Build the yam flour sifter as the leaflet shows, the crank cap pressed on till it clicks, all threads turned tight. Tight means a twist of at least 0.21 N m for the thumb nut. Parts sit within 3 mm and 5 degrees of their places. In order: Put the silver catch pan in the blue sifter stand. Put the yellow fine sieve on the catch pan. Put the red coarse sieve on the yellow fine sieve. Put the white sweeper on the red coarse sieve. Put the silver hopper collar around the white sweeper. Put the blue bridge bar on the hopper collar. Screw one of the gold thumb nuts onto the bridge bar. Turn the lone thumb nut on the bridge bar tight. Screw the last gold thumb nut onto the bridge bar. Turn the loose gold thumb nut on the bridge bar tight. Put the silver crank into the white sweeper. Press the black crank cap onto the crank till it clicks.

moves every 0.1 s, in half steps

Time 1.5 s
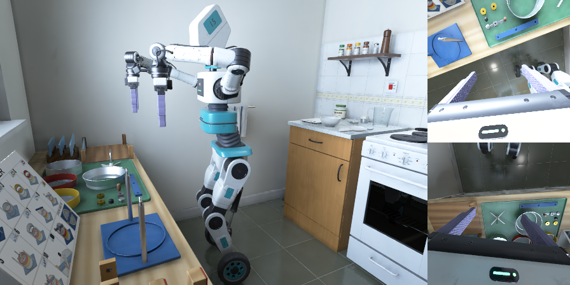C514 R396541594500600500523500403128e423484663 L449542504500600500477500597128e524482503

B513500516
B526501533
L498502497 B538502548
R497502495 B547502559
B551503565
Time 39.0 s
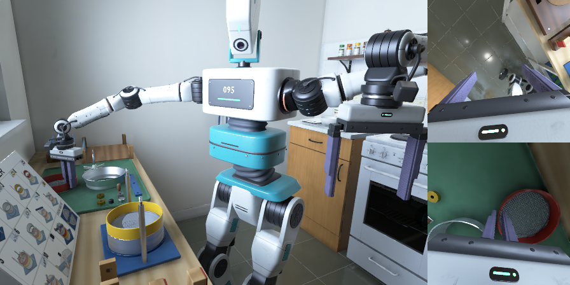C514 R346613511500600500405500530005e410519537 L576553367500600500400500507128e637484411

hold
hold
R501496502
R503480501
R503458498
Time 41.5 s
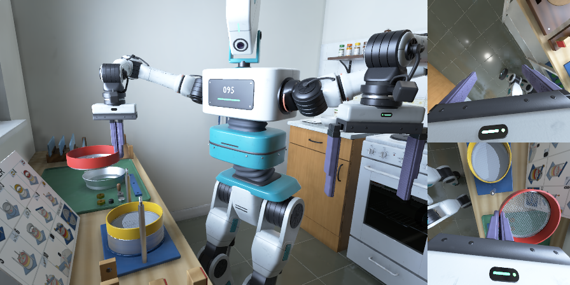C514 R425562456499600501402500479003e413487531 L576553367500600500400500507128e637484411

R589490438497482499500e513476426
R589492438497482499500
R588492436499484498500
R588492436500484500500
R587500439500482500500
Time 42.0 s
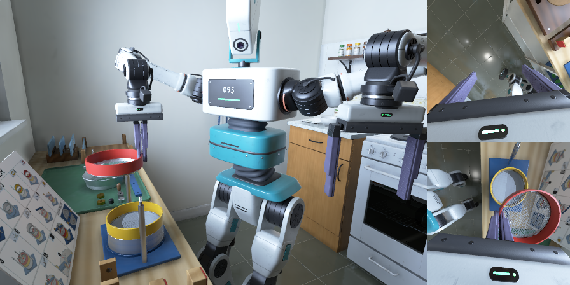C514 R449560438499600501407500463003e419482509 L576553367500600500400500507128e637484411

R582514442497482499500
R560548456497488499500e523514439
R534582474e513532452
R516594488e503540467
R509588495499498498500
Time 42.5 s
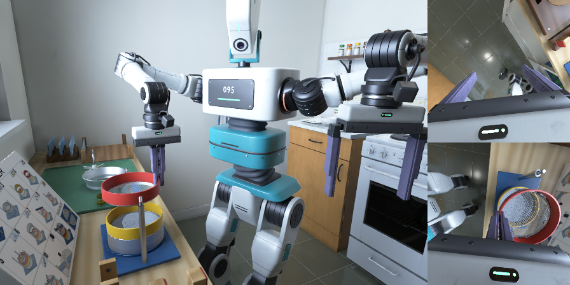C514 R461575430500600501410500457003e424488492 L576553367500600500400500507128e637484411

R503570498
R500550500498500501500
R500526500
hold
hold
hold
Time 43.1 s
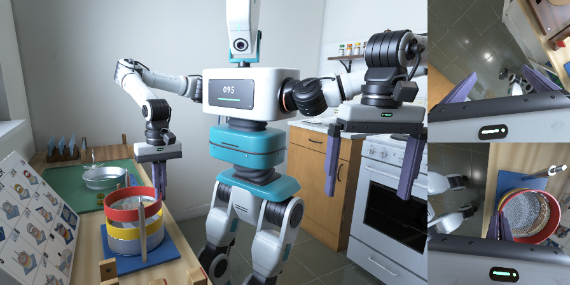C514 R461587430500600500410500456003e424494490 L576553367500600500400500507128e637484411

R500508500
R503516501501500502500
R503518501
R502516499
R499516498
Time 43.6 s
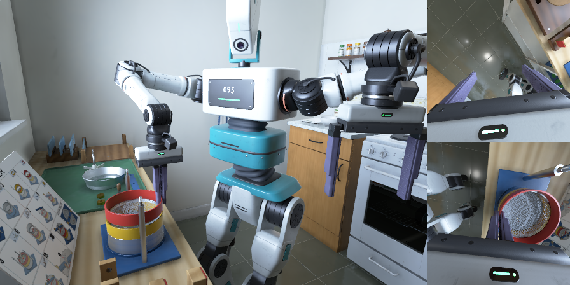C514 R462590430499600501410500456003e424496488 L576553367500600500400500507128e637484411

R498514501
R498508501
R500502500
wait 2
R500500500500500500537
hold
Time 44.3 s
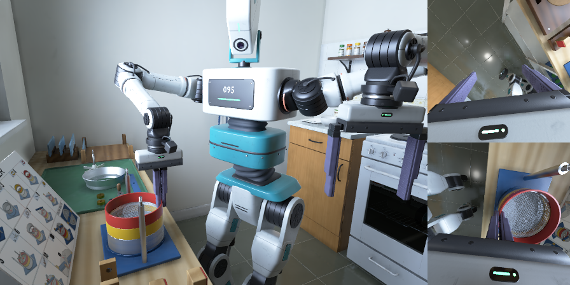C514 R462592430500600500410500456003e424497488 L576553367500600500400500507128e637484411

hold
hold
hold
hold
R500488500
